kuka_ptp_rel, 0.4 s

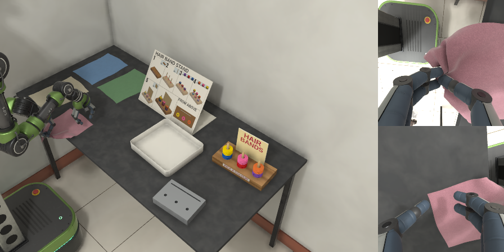R joints -16 -10 114 -18 -68 -152, 448 -146 844, -1 0 -100, -98 17 1, 40, tips 0 -28 144, 12 29 146, -12 29 146. L joints -66 -13 108 -37 -79 -112, 273 -50 797, 0 0 -100, 100 0 0, 0, tips 0 4 140, 12 -5 143, -12 -7 144. Torso joints 658. Base. Camera -278 -1570 2214, 53 50 -69, 69 -73 0

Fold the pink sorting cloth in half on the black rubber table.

R: PTP_REL {A1 -1.93, A2 -0.02, A3 -3.03, A4 1.01, A5 2.94, A6 -0.68}
R: GRIP(46.0)
R: SET_thumb({thumb_x 0.0, thumb_y -2.7, thumb_z 0.8})
R: SET_index({index_x 0.0, index_y 2.4, index_z 1.0})
R: SET_middle({middle_x 0.0, middle_y 2.0, middle_z 1.0})
